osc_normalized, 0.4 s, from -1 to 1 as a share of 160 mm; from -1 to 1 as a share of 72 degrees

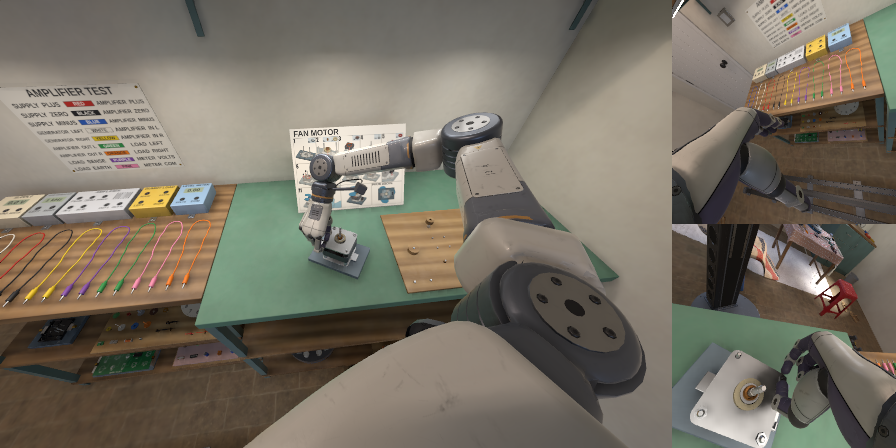R 469 -263 83, -3 -9 -100, -49 87 -7, 3, tips 18 33 106, 20 58 108, 6 45 63, -10 42 56, -22 41 51. L 380 400 386, 0 0 -100, -100 0 0, 96, tips 15 12 123, 21 -106 124, 4 -106 125, -13 -107 122, -28 -104 102. Base. Camera 114 -48 611, 55 -40 -73, -59 -81 0

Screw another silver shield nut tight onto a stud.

[-0.013, -0.006, 0.010, 0.022, 0.064, 0.681, 0.92, 0.000, 0.004, 0.001, -0.007, 0.014, 0.001, 0.000, -0.006, 0.033, 0.001, -0.008, 0.026, 0.000, -0.013, 0.023, 0.000, 0.000, 0.000, 0.000, 0.000, 0.000, -1.00, 0.000, 0.000, 0.000, 0.000, 0.000, 0.000, 0.000, 0.000, 0.000, 0.000, 0.000, 0.000, 0.000, 0.000, 0.000, 0.000, 0.000, 0.000]
